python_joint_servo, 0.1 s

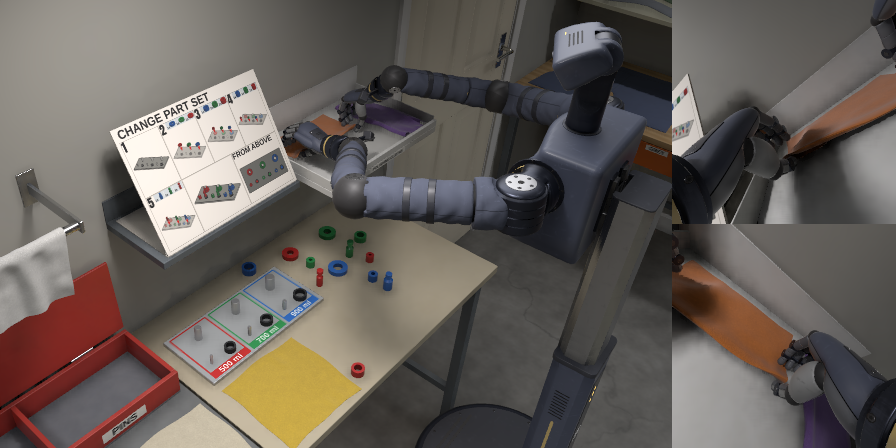R joints 73 20 -66 75 36 -76 53, 712 -94 397, 10 0 -99, 99 -5 10, 26, tips 15 26 124, 21 68 126, 4 68 126, -12 68 122, -28 70 109. L joints 85 33 -102 89 1 -52 98, 738 115 408, 64 -3 -77, -76 7 -64, 26, tips 15 -26 125, 21 -68 126, 4 -68 125, -12 -68 122, -28 -70 109. Torso joints 900. Base. Camera -308 1377 1431, 46 -64 -62, -79 -61 4
right.servo_j([1.281, 0.351, -1.150, 1.312, 0.630, -1.325, 0.921])
right.gripper.move(0.026)
right.move_thumb(0.015, 0.026, 0.124)
right.move_index(0.021, 0.068, 0.126)
right.move_middle(0.004, 0.068, 0.126)
right.move_ring(-0.012, 0.068, 0.122)
right.move_little(-0.028, 0.070, 0.109)
left.servo_j([1.490, 0.568, -1.789, 1.557, 0.021, -0.905, 1.704])
left.gripper.move(0.026)
left.move_thumb(0.015, -0.026, 0.125)
left.move_index(0.021, -0.068, 0.126)
left.move_middle(0.004, -0.068, 0.125)
left.move_ring(-0.012, -0.068, 0.122)
left.move_little(-0.028, -0.070, 0.109)
torso.move(0.900)
base.move(0.000, 0.000, 0.000)

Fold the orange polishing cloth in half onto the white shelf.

right.servo_j([1.281, 0.345, -1.151, 1.301, 0.628, -1.320, 0.918])
right.gripper.move(0.017)
right.move_thumb(0.015, 0.030, 0.124)
right.move_index(0.021, 0.062, 0.126)
right.move_middle(0.004, 0.062, 0.126)
right.move_ring(-0.012, 0.063, 0.122)
right.move_little(-0.028, 0.065, 0.109)
left.servo_j([1.489, 0.567, -1.789, 1.554, 0.020, -0.902, 1.704])
left.gripper.move(0.016)
left.move_thumb(0.015, -0.032, 0.125)
left.move_index(0.021, -0.062, 0.126)
left.move_middle(0.004, -0.064, 0.126)
left.move_ring(-0.012, -0.063, 0.122)
left.move_little(-0.028, -0.065, 0.109)
